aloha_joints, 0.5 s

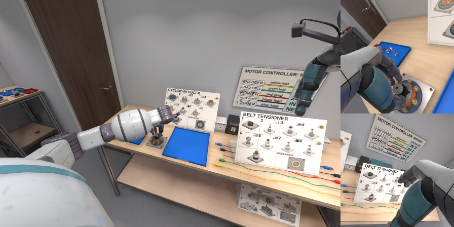R joints 99 21 -50 106 51 -115 60, 695 0 482, 0 0 -100, 100 0 0, 119, tips 21 -13 152, 30 130 154, 6 130 155. L joints 39 62 -25 105 26 -104 100, 615 584 75, 1 2 -100, -14 -99 -3, 35, tips 22 -30 153, 34 -85 154, 9 -86 154. Torso joints 519. Camera 156 59 664, 64 56 -53, 66 -75 0
[0.680, 1.077, -0.445, 1.831, 0.460, -1.821, 1.752, 0.29, 0.022, -0.030, 0.153, 0.034, -0.085, 0.154, 0.009, -0.086, 0.154, 1.721, 0.375, -0.866, 1.850, 0.887, -2.010, 1.045, 1.00, 0.021, -0.013, 0.152, 0.030, 0.130, 0.154, 0.006, 0.130, 0.155, 0.519]

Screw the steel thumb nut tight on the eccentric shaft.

[0.683, 1.076, -0.450, 1.830, 0.455, -1.829, 1.749, 0.23, 0.022, -0.035, 0.153, 0.034, -0.080, 0.154, 0.009, -0.081, 0.154, 1.720, 0.375, -0.866, 1.850, 0.888, -2.009, 1.045, 1.00, 0.021, -0.013, 0.152, 0.030, 0.130, 0.154, 0.006, 0.130, 0.155, 0.519]
